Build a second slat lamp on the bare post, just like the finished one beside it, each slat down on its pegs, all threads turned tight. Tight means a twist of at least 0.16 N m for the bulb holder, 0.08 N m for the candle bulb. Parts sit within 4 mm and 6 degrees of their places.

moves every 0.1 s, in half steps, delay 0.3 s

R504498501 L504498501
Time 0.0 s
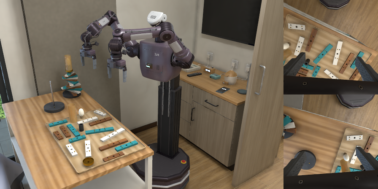C524 R406665724500600500580500440110e441589791 L462661651500600500580500440110e539590669

hold
L504500501503500501500
L509502501505500503500
L511504503509498503500
L515504501511498503500
L517504501516498503500
L517502501519498507500
L521502502521498508500
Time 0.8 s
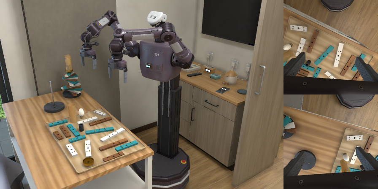C524 R406665724500600500580500440110e441589791 L464662651498600505581504441110e541591666

L525502500523496507500e530526450
L529500497526496509500e536532447
L532500496526496511500e544536446
L536498493527494512500
R503498501 L537494490530492514500
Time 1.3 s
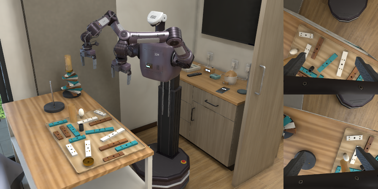C524 R406665724500600500580500440110e441589791 L469663651492597524581521445110e549595655

L542492487530492514500
L547492483528492516500e566554456
L550490480526490517500e571560461
L555492474524486517500e576558470
L558490471524486517500e581558478
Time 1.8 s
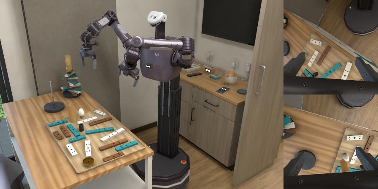C524 R406665724500600500580500440110e441589791 L478662648478585548580544459110e566605641

L564492469522484516500e580558487
L568494468517484515500e580560496
L572494469516482516500
L574496468515480514500
L576496470512480513500
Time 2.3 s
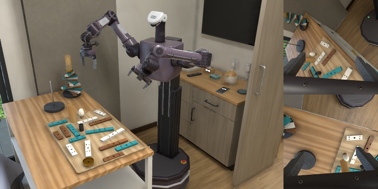C524 R406665724500600500580500440110e441589791 L494659640457567561575564483110e589622633

L576498474508480512500e573542531
L576502476507480510500e568540535
L575502478504480507500e565532538
L572502483502480506500
L570502488501482504500
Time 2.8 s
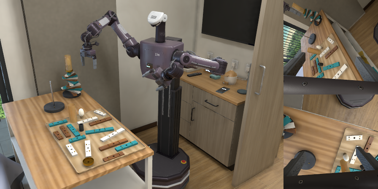C524 R406665724500600500580500440110e441589791 L515659631437553557567574504110e614636639

L566502490501482502500
L561502493501484502500
L554502498500486500500
L546500498499486498500
L540500500497488499500e524500535
